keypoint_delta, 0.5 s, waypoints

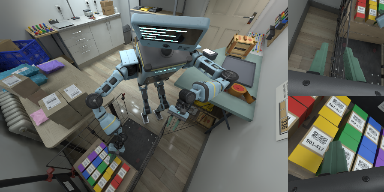R -254 860 105, -43 61 -66, -82 -58 -1, 0. L 156 602 252, -39 73 -56, -82 0 57, 29. Base. Camera 1490, -1 77 64, 100 2 0

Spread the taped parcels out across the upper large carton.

R476470559430499566429489580 L500500500 B500500500
